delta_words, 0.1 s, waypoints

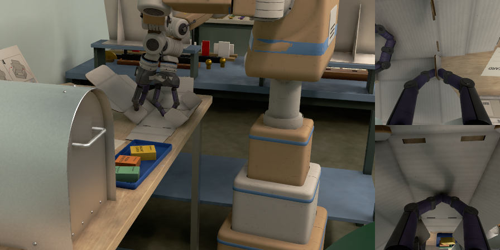R -77 566 1727, -10 94 -31, 95 0 -31, 0, tips 0 3 141, 0 13 142. L -156 511 1634, -25 95 16, -33 8 -94, 0, tips 0 8 145, 0 -6 146. Base. Camera 580, 1 33 94, 100 -2 0

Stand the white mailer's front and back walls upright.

R right 2 down 9 away 2 tipaway 0t500506497i500486496 L right 29 down 22 near 11 cw 1 tipright 2t500490495i500517491 B500500500
